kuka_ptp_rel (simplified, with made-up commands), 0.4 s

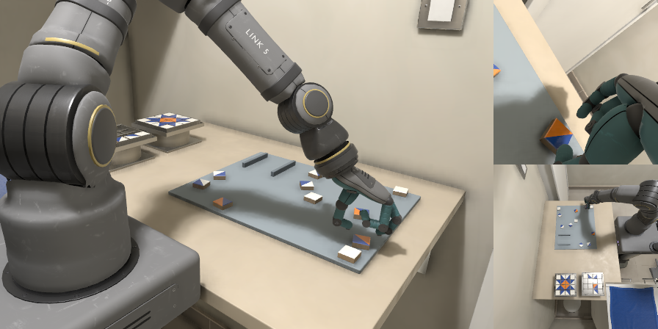R joints -33 37 -61 126 9 11 47, 405 -221 30, 0 0 -100, 33 -94 0, 21, tips 13 16 91, 14 63 92, 5 36 62. Torso joints 573. Base. Camera -129 -400 346, 74 57 -36, 62 -78 3

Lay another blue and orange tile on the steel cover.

PTP_REL {A1 3.18, A2 2.33, A3 3.80, A4 -0.25, A5 1.27, A6 -2.68, A7 0.26}
